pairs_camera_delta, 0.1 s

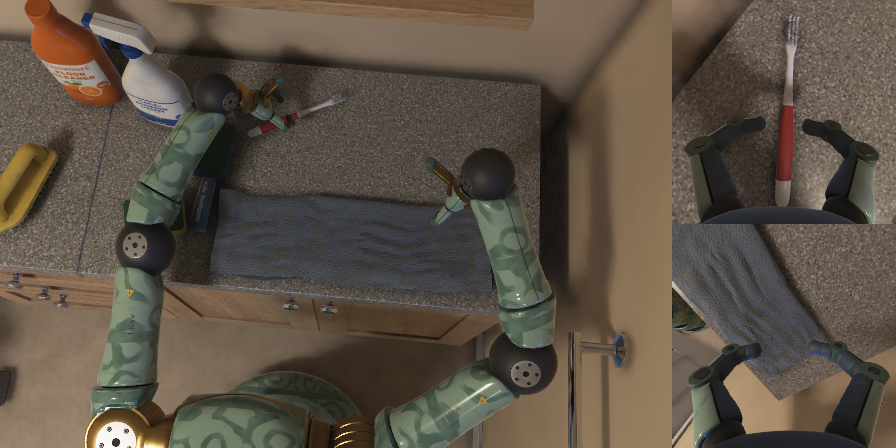R 165 -30 987, -14 18 97, 58 -78 23, 33, tips 0 -22 84, 0 22 85. L -83 -198 1135, 57 -2 82, 41 87 -26, 25, tips 0 18 84, 0 -18 85. Camera 1062, -1 -29 -96

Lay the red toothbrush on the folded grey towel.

R: position x=+0 y=+0 z=+0 index index_x=+0 index_y=+0 index_z=+0 | L: position x=+1 y=+5 z=+7 rotation rx=-0.1 ry=+0.1 rz=+0.5 grip=+1 thumb thumb_x=+0 thumb_y=+0 thumb_z=+0 index index_x=+0 index_y=+0 index_z=+0
